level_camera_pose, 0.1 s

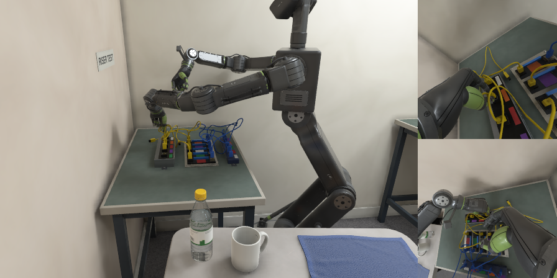R -134 262 1400, 30 54 -78, -84 54 5, 28, tips 15 26 124, 24 68 126, 6 69 126, -10 40 66, -21 39 59. L -221 455 1314, 13 99 0, 13 -1 -99, 1, tips 15 -35 125, 16 -56 126, 7 -45 63, -10 -42 56, -22 -42 51. Base. Camera 553, 0 35 94, 100 1 0
R466566600530554422416554505028t500500500i500500500m500500500r500500500l500500500 L445614579513599500513499401001t500500500i500500500m500500500r500500500l500500500 B500500500

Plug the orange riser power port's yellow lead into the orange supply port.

Ri500501500l499500499 L445615578512599500513499401000t501485496i502514495r500500501l501501501
